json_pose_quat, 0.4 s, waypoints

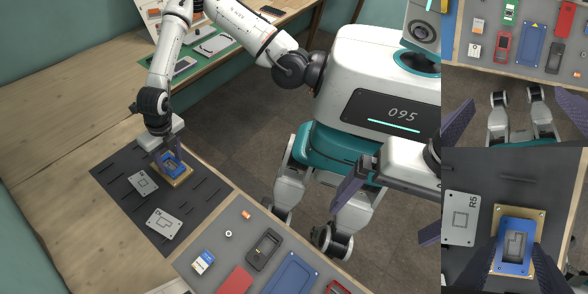R 271 -518 37, 0 0 -100, -94 35 0, 55. L 372 -17 286, 0 0 -100, 0 -100 0, 128. Base. Camera 618 -199 681, -57 -24 -78, -38 92 0
{"right": {"position": [0.271, -0.518, 0.037], "rotation": [0.002, 0.572, -0.820, 0.001], "gripper": 0.055}, "left": {"position": [0.372, -0.017, 0.286], "rotation": [0.000, -1.000, 0.000, 0.000], "gripper": 0.128}, "base": [0.000, 0.000, 0.000]}

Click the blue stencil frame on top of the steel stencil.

{"right": {"position": [0.271, -0.518, 0.030], "rotation": [0.002, 0.573, -0.820, 0.001], "gripper": 0.042}}
